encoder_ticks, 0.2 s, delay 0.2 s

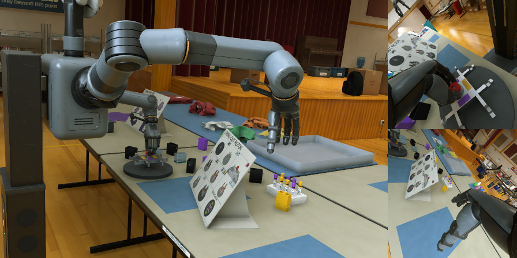R joints 58 124 -64 94 143 -63 -52, 441 -557 1182, -1 0 -100, 84 54 -1, 96, tips 17 -13 122, 29 106 123, 6 107 125, -18 107 121. L joints 26 70 -36 96 110 -75 -82, 483 313 901, -2 0 -100, 15 99 0, 20, tips 21 -29 123, 25 -67 125, 6 -62 124, -14 -42 57. Torso joints 730. Base. Camera -249 -1249 1425, 51 83 -23, 86 -51 8
2708,3456,1320,3122,3679,1332,1459,96,17,-13,122,29,106,123,6,107,125,-18,107,121,2345,2844,1637,3135,3298,1197,1116,20,21,-29,123,25,-67,125,6,-62,124,-14,-42,57,730,0,0,2048

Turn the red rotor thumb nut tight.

2708,3459,1318,3124,3682,1332,1457,96,17,-13,122,29,106,124,6,107,125,-18,107,121,2346,2845,1636,3140,3300,1189,1110,22,21,-27,123,25,-69,125,6,-64,124,-13,-42,57,730,0,0,2048
